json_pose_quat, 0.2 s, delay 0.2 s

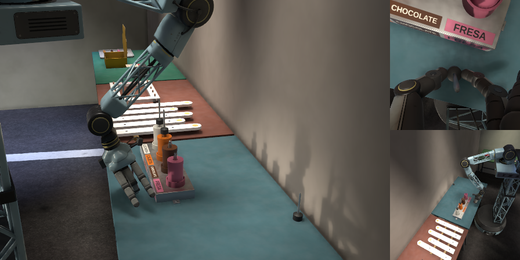R 362 132 823, 34 -4 -94, -2 -100 3, 25, tips 0 -27 176, 30 122 159, 0 22 177, -30 122 159. Camera -91 -1154 1576, 44 81 -37, 88 -48 1
{"arm": {"position": [0.362, 0.132, 0.823], "rotation": [0.017, 0.984, -0.008, 0.175], "gripper": 0.025, "thumb": [0.000, -0.027, 0.176], "index": [0.030, 0.122, 0.159], "middle": [0.000, 0.022, 0.177], "ring": [-0.030, 0.122, 0.159]}}

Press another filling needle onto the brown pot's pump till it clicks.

{"arm": {"position": [0.389, 0.142, 0.907], "rotation": [0.009, 0.984, 0.037, 0.176], "gripper": 0.010, "thumb": [0.000, -0.001, 0.165], "index": [0.030, 0.110, 0.169], "middle": [0.000, -0.015, 0.159], "ring": [-0.030, 0.109, 0.169]}}
